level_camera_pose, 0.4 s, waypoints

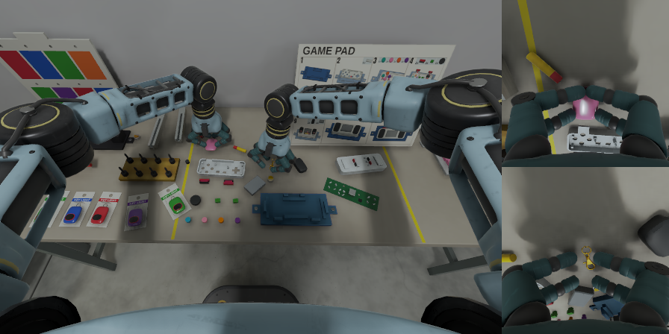R 57 543 361, -8 99 -15, 89 0 -45, 18, tips 19 -17 109, 19 17 109, -19 16 109, -19 -16 109. L -126 538 451, 0 100 1, 100 0 2, 0, tips 19 8 108, 19 -8 107, -19 -20 108, -19 20 109. Base. Head 0 56. Camera 1321, 0 83 56, 100 0 0
R514636340492599485589500455018t500500500i500500500m500500500r500500500 L468635363500600501600500502000t500500500i500500500m500500500r500500500 B500500500 E500500

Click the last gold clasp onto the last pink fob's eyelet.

R514636340493599485590500457018r500499500 L468636363500600501600500502001t500495497i500507495m500509495r500491494 B501500500
